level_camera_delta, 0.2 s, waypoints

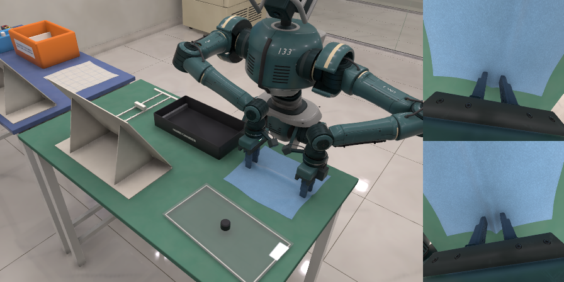R 146 785 921, 1 100 0, -64 0 -77, 29. L 305 785 784, 0 100 0, 66 0 75, 27. Base. Camera 1649, 1 60 80, 100 -1 0

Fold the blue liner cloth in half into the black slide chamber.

R500503501501500500479 L501503500499500500481 B499500500
